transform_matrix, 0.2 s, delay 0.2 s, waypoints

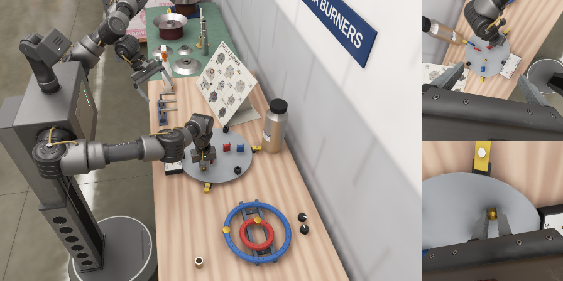R 576 -25 937, 0 0 -100, -100 -6 0, 18. L 418 89 1328, 45 -22 -87, -88 -25 -40, 110. Base. Camera 459 -1024 2138, 11 70 -71, 99 -16 -1
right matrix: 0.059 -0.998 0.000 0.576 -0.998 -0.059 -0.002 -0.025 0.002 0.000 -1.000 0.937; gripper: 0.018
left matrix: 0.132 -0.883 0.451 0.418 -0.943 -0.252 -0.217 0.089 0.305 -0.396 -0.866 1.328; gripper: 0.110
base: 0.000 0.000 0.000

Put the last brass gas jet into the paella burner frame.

right matrix: -0.740 -0.673 -0.002 0.576 -0.673 0.740 -0.001 -0.025 0.002 0.000 -1.000 0.936; gripper: 0.001
left matrix: 0.128 -0.884 0.449 0.418 -0.943 -0.249 -0.220 0.089 0.306 -0.395 -0.866 1.328
